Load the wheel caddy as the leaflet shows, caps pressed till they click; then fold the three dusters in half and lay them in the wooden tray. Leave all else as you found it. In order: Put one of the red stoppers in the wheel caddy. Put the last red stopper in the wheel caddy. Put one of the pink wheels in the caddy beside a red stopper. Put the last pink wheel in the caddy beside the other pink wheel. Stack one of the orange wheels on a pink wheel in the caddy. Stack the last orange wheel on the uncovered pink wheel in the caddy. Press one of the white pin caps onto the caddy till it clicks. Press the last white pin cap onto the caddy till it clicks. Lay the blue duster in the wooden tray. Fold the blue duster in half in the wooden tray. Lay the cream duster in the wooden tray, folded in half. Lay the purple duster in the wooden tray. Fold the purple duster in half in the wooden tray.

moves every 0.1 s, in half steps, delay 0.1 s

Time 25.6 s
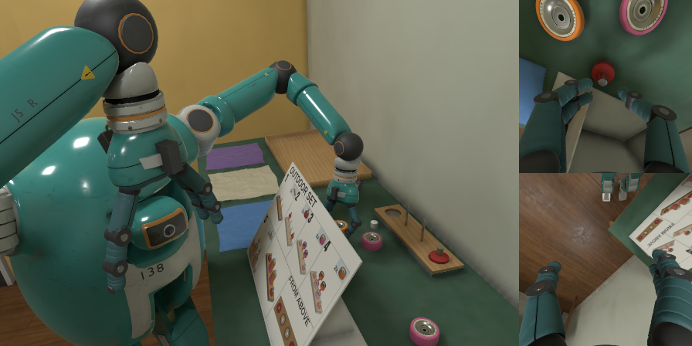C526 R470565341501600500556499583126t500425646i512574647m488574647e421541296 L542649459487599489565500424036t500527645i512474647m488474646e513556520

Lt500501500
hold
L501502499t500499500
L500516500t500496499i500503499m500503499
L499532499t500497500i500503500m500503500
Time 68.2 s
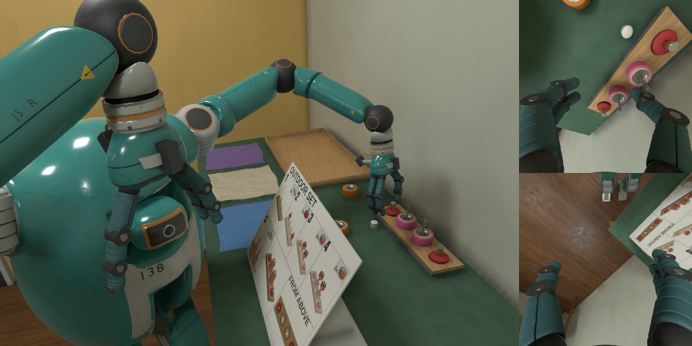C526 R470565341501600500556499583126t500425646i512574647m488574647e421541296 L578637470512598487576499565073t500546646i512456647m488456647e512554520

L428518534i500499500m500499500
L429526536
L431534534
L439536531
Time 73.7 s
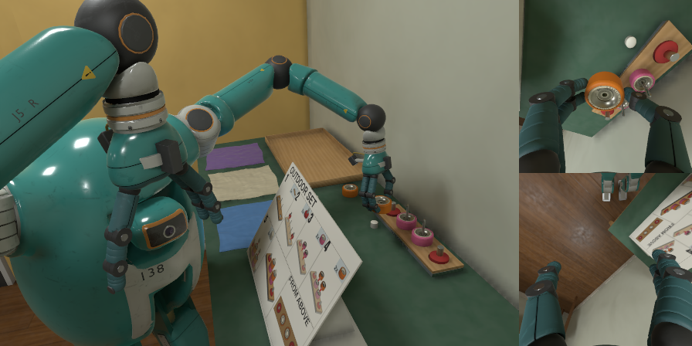C526 R470565341501600500556499583126t500425646i512574647m488574647e421541295 L575636471511599487576500565049t500533645i512468647m488467647e510552521

L575500468
L572502471
L563510476
L554510479
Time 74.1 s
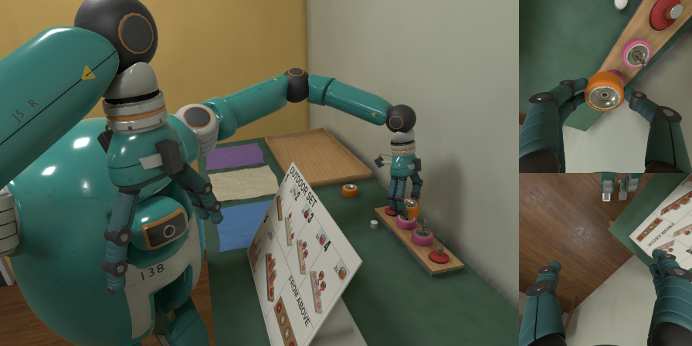C526 R470565341501600500556499583126t500425646i512574647m488574647e421541295 L591636464511599487576501565049t500533645i512468647m488467647e522560510

L540508486
L525506490
L513502495
hold
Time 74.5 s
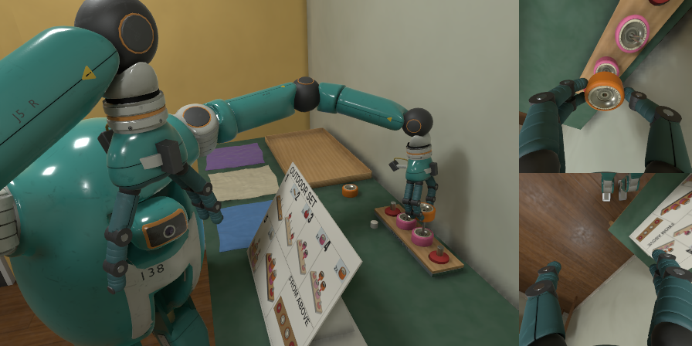C526 R470565341501600500556499583126t500425646i512574647m488574647e421541295 L599638462511599487576500565049t500533645i512468647m488467647e527566503

hold
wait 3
L500500503
hold
L501500501
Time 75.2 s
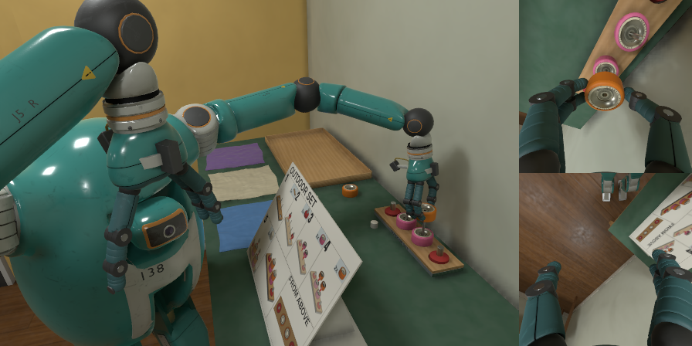C526 R470565341501600500556499583126t500425646i512574647m488574647e421541295 L599638462511599487576500565049t500533645i512468647m488467647e527566502

hold
hold
L500502500
L500506497
L500510497
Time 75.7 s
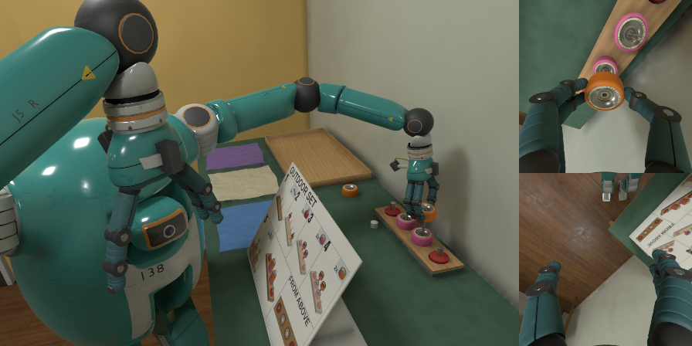C526 R470565341501600500556499583126t500425646i512574647m488574647e421541295 L599638462511598487576500565049t500533645i512468647m488467647e527566502

L501512499
L500514500
L500516500
L500516500
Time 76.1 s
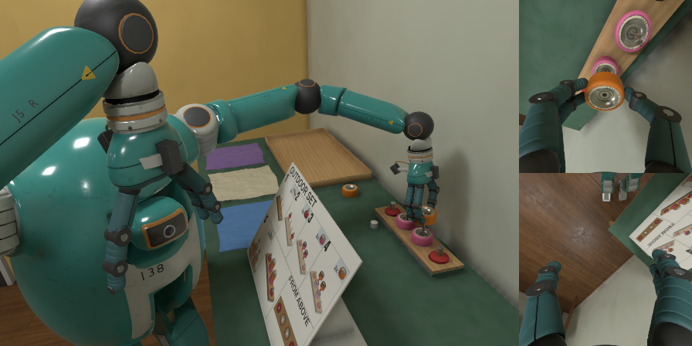C526 R470565341501600500556499583126t500425646i512574647m488574647e421541295 L599640461511598487576500565049t500533645i512468647m488467647e528567502

L500514500
L500514500
L500516500
L500516500
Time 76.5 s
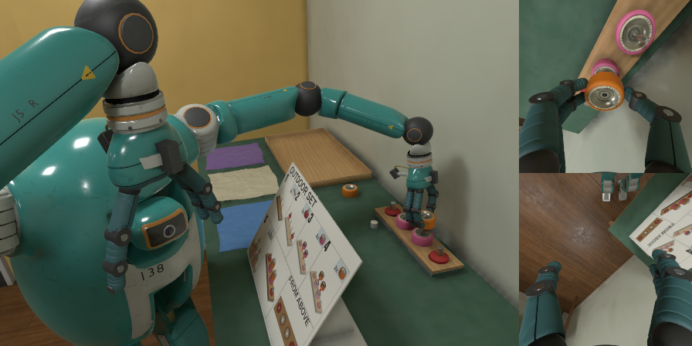C526 R470565341501600500556499583126t500425646i512574647m488574647e421541295 L599644462511598487576500565049t500533645i512468647m488467647e528568501

L500514500
L500514500
L500514500
L500514500
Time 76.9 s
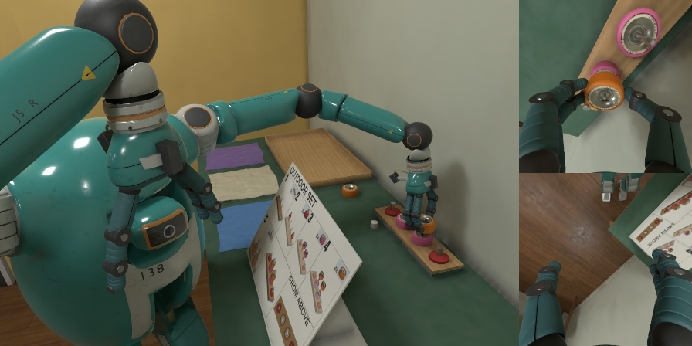C526 R470565341501600500556499583126t500425646i512574647m488574647e421541295 L599647461511599487576500565049t500533645i512468647m488467647e528570501

L500510500
L500508500
L500506500
hold
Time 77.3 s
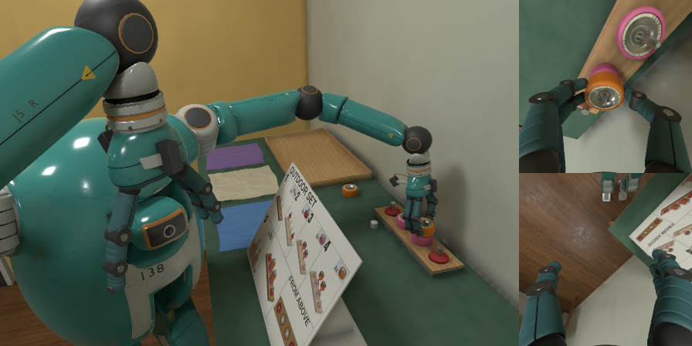C526 R470565341501600500556499583126t500425646i512574647m488574647e421541295 L599650462511598487576500565049t500533645i512468647m488467647e529571501

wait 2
Lt500495499i500504499m500504499
Lt500499500i500500501m500501500
Lt500502500i500498500m500498500
Lt500503500i500497500m500497500
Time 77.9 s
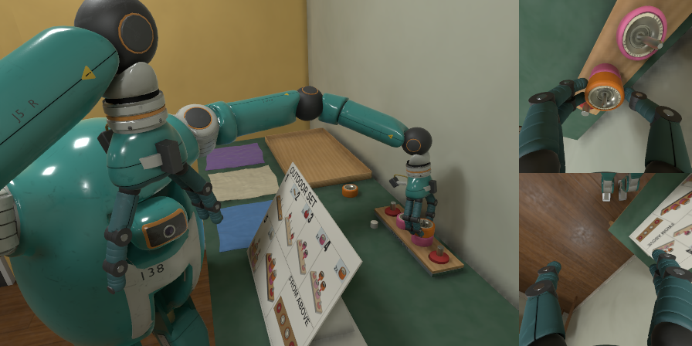C526 R470565341501600500556499583126t500425646i512574647m488574647e421541295 L599650462511598487576500565050t500534645i512467647m488467647e529571501

Lt500504500i500496500m500496500
Lt500508500i500492500m500493500
Lt500509500i500491500m500492500
hold
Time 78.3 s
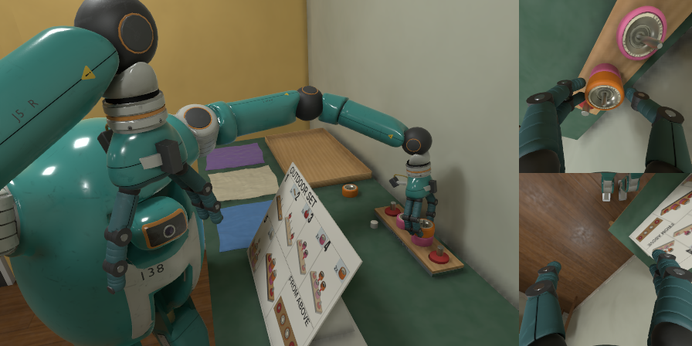C526 R470565341501600500556499583126t500425646i512574647m488574647e421541295 L599650462511598487576500565056t500537646i512464647m488464647e529571501

hold
hold
hold
hold
L500480500m500499500
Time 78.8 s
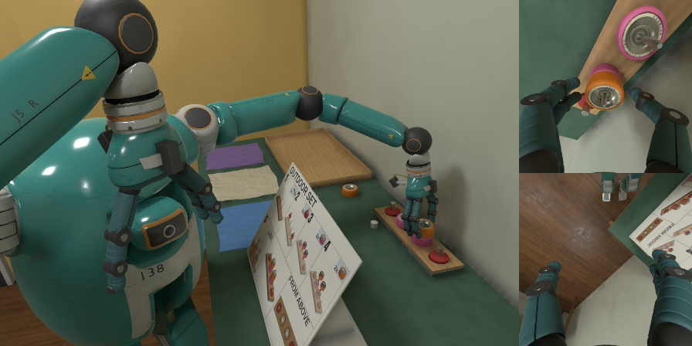C526 R470565341501600500556499583126t500425646i512574647m488574647e421541295 L599650462511598487576500565071t500545646i512456647m488457647e529571501

L500460500t500501500i500499500m500498500
L500444500
L497440503t500501500
L494454516
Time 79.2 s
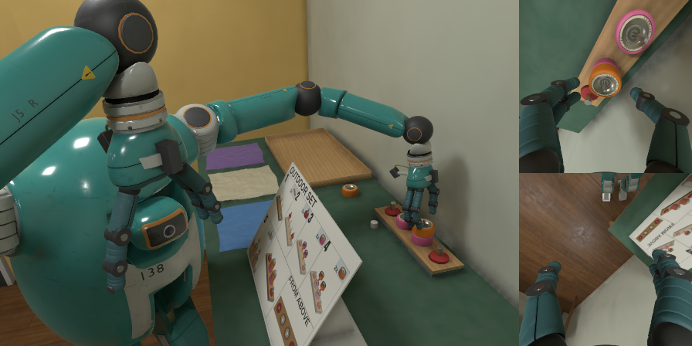C526 R470565341501600500556499583126t500425646i512574647m488574647e421541295 L599641462511598487576500565073t500545646i512456647m488455647e528568502

L489474530
L480488552
L473488571
L468490585
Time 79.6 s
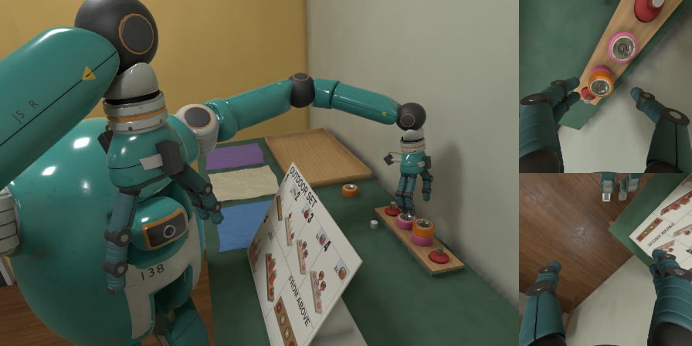C526 R470565341501600500556499583126t500425646i512574647m488574647e421541295 L596636470511599487576500565073t500546646i512456647m488455647e524564507

L464494592
L463496596
L463496596
L466498591
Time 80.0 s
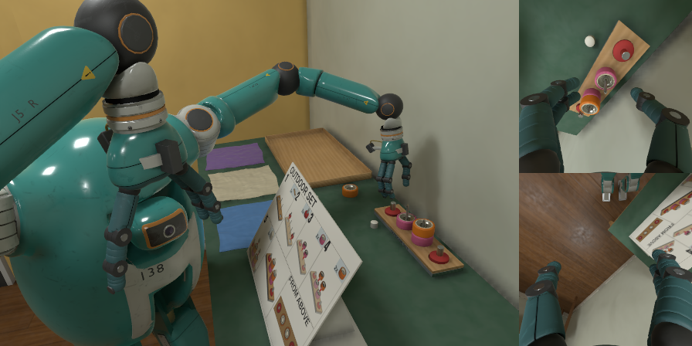C526 R470565341501600500556499583126t500425646i512574647m488574647e421541295 L588634490511598487576500565073t500546646i512456647m488455647e515557518

L468502585
L471506576
L471510573t500501500i500499500
L471514573
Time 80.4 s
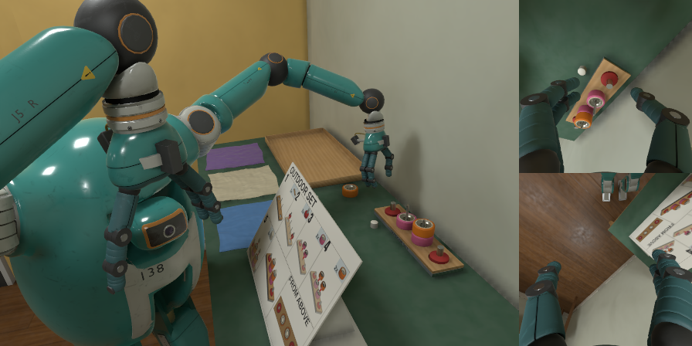C526 R470565341501600500556499583126t500425646i512574647m488574647e421541295 L581635507511598487576500565073t500546646i512456647m488455647e507550523

L471518573
L472522572
L473526573i500499500
L471530573
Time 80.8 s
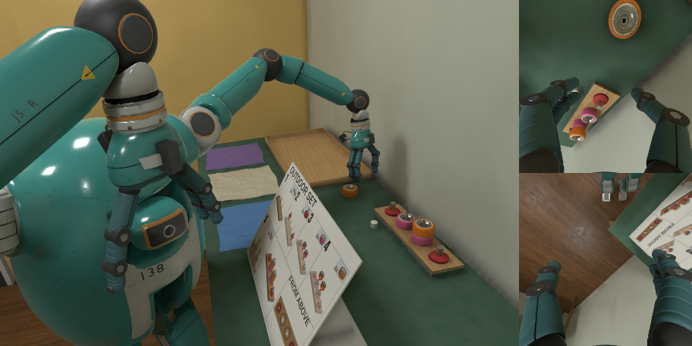C526 R470565341501600500556499583126t500425646i512574647m488574647e421541295 L575639523511598487576500565074t500546646i512455647m488455647e502547525

L472532572
L474532563
L480528552
L485520537501500499500
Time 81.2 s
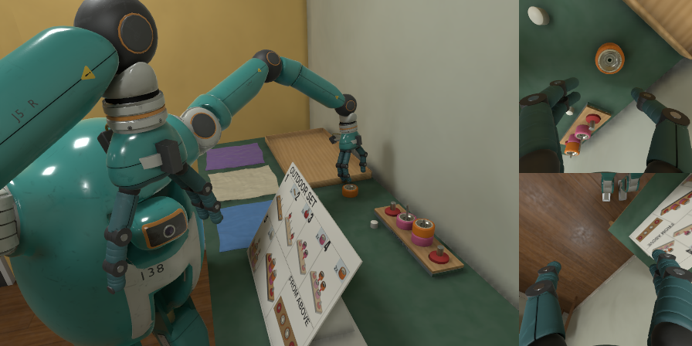C526 R470565341501600500556499583126t500425646i512574647m488574647e421541295 L569644536511598486576500565075t500546646i512455647m488455647e502548526

L490514526
L495508512
hold
hold
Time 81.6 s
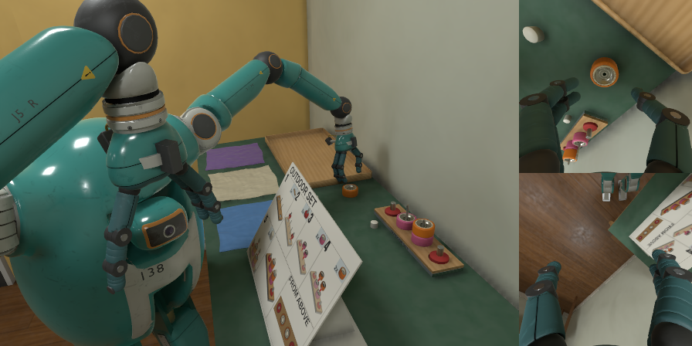C526 R470565341501600500556499583126t500425646i512574647m488574647e421541295 L567648542512598487576500565075t500546646i512455647m488455647e502549526

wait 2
L500506500
L499516499
L497528500
L497536500
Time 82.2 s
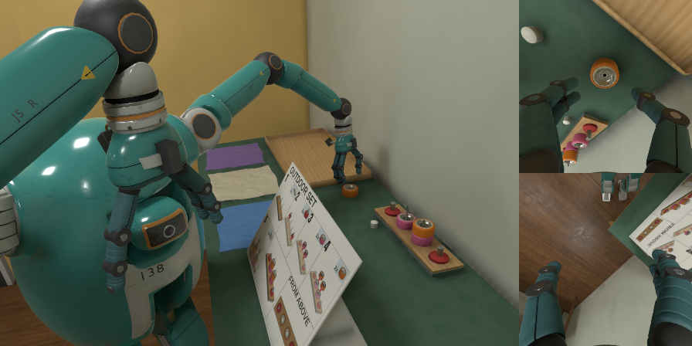C526 R470565341501600500556499583126t500425646i512574647m488574647e421541295 L567649542512598487576500565075t500546646i512455647m488455647e503550526

L500540500t500496500i500502500m500503500
L500538500t500497500i500503500
L500534500t500497500i500502500m500502500
L500528500i500502500m500501500
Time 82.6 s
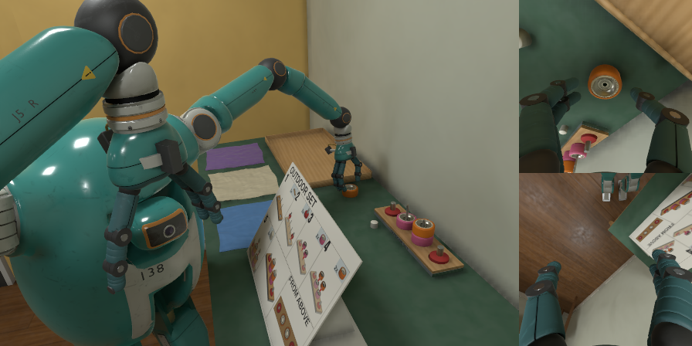C526 R470565341501600500556499583126t500425646i512574647m488574647e421541295 L567657542512598487576500565071t500544646i512456647m488457647e505555526

L500520500t500497500i500502500m500502500
L500514500t500500499i500500499m500500499
Lt500500499i500501500m500501500
Lt500501500
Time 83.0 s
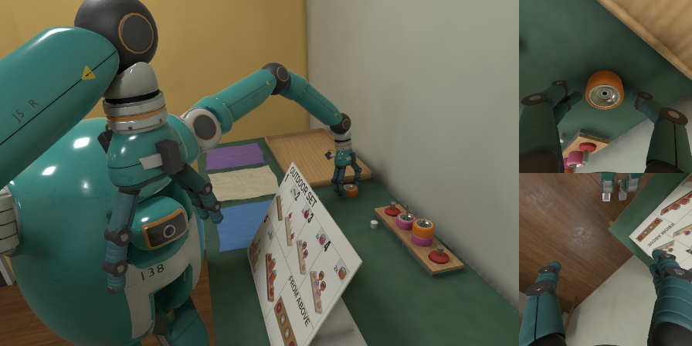C526 R470565341501600500556499583126t500425646i512574647m488574647e421541295 L567662542512598487576500565067t500542645i512458647m488458647e507558525

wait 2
Lt500495500i500505500m500505500
Lt500495500
Lt500495500i500505500m500505500
Lt500495500i500505500m500505500
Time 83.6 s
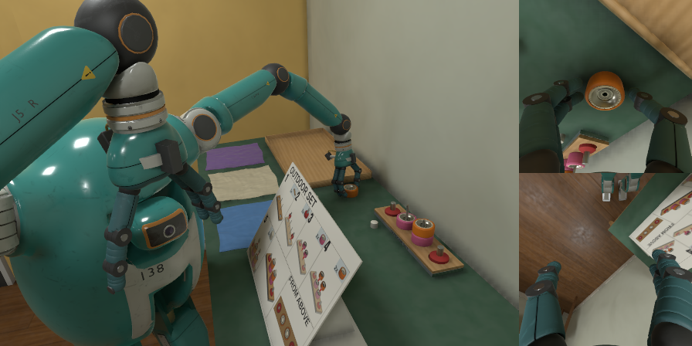C526 R470565341501600500556499583126t500425646i512574647m488574647e421541295 L567662542512598487576500565062t500540645i512461647m488461647e507558525

Lt500495500i500505500m500505500
Lt500495500i500505500m500505500
Lt500495500i500505500m500505500
Lt500501500i500505500m500501500
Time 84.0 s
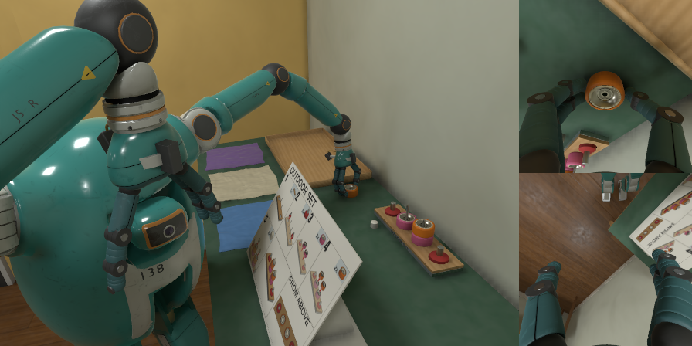C526 R470565341501600500556499583126t500425646i512574647m488574647e421541295 L567662542512598487576500565052t500535645i512466647m488466647e507558525

Lt500501500i500501500
Lt500496499i500502499m500503499
Lt500491499i500504499m500506499
Lt500489498i500506498m500507498
Li500506499m500507499
Li500507499m500508499
hold
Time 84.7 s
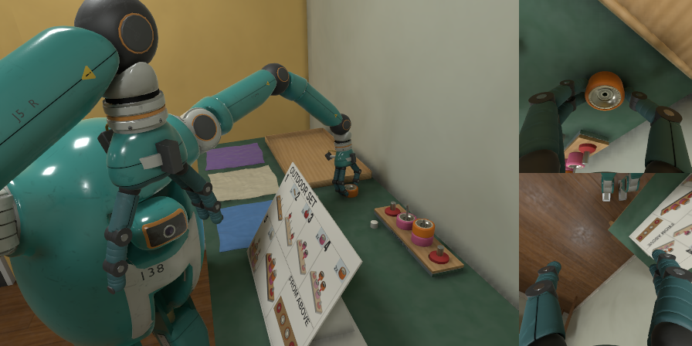C526 R470565341501600500556499583126t500425646i512574647m488574647e421541295 L567662542512598487576500565049t500533645i512468646m488467647e507558525

hold
L500482500
L501462499
L501440496
L505430491
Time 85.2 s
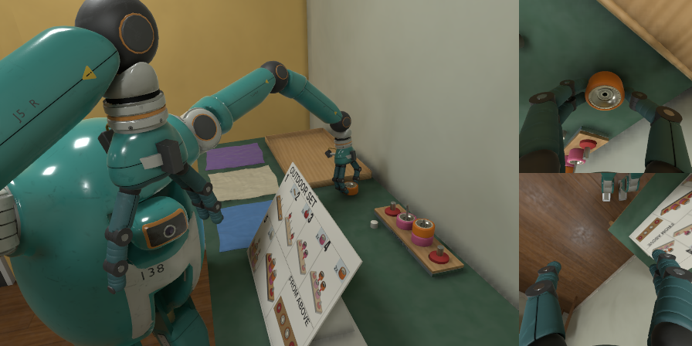C526 R470565341501600500556499583126t500425646i512574647m488574647e421541295 L567660542512598487576500565049t500534645i512468647m488467647e506556526

L508436483
L513450474
L521458457
L526462442499500501500
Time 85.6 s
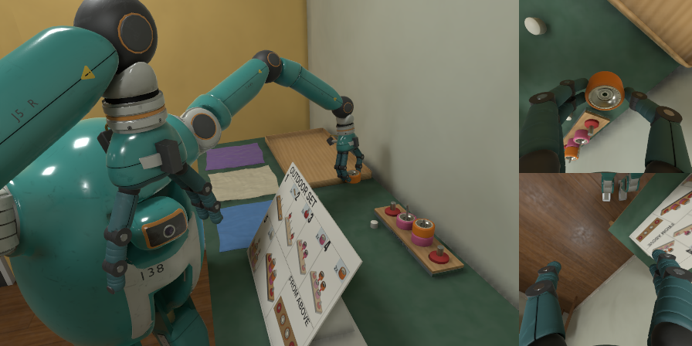C526 R470565341501600500556499583126t500425646i512574647m488574647e421541296 L568645538512598487576499565049t500534645i512468647m488467647e502548526

L532464429
L535470421
L539476416
L540480415
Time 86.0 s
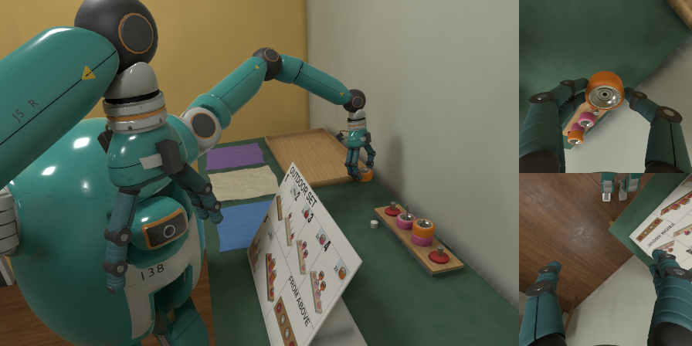C526 R470565341501600500556499583126t500425646i512574647m488574647e421541295 L575638524511599487576500565049t500534645i512468647m488467647e502547525

L537486418
L533492422
L534498425
L534500428
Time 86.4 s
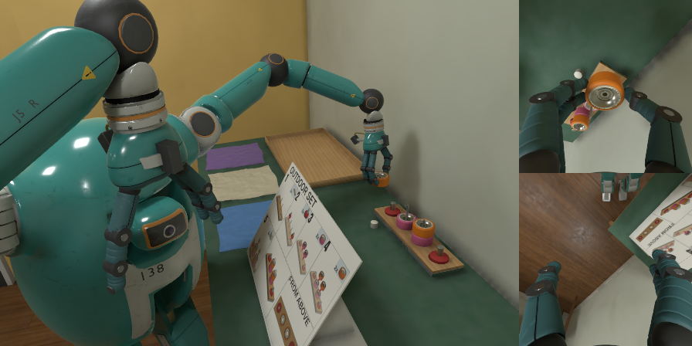C526 R470565341501600500556499583126t500425646i512574647m488574647e421541295 L583635506511599487576500565049t500534645i512468647m488467647e507552523

L534502428
L532506429
L527508435
L523508445
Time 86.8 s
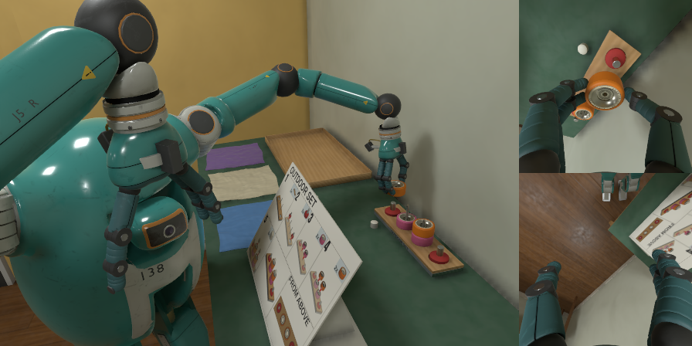C526 R470565341501600500556499583126t500425646i512574647m488574647e421541296 L590636491511599487576500565049t500534645i512468647m488467647e515559518

L517508461
L513506474
L507502487
hold
